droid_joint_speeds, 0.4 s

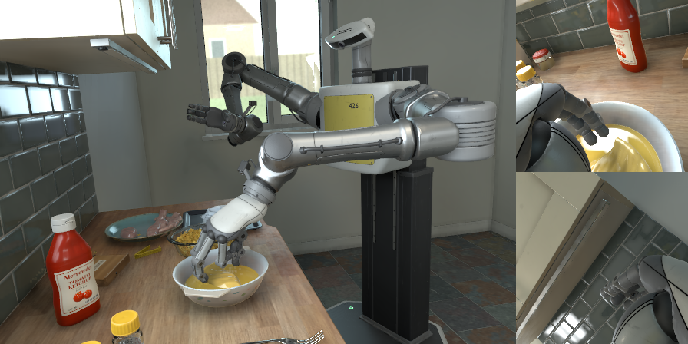R joints -53 133 19 141 -50 -80 -130, 504 -218 317, 63 77 11, 72 -63 28, 104, tips 9 -10 133, 25 112 135, 7 113 135, -11 113 131. L joints 67 63 -63 85 -117 53 -119, 743 260 50, 9 -24 -97, -97 -22 -3, 66, tips 12 -10 134, 26 -92 136, 7 -92 136, -11 -43 71. Torso joints 632. Camera 1036 889 370, -52 -83 -20, -84 54 -6

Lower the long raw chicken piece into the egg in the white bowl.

[0.00, 0.00, 0.00, 0.00, 0.00, 0.00, 0.00, 0.00, 0.000, 0.000, 0.000, 0.000, 0.000, 0.000, 0.000, 0.000, 0.000, 0.000, 0.000, 0.000, -0.06, 0.25, 0.17, 0.29, 0.00, -0.05, 0.45, 0.36, 0.000, 0.000, 0.000, 0.000, 0.000, 0.000, 0.000, 0.000, 0.000, 0.000, 0.000, 0.000, 0.000]
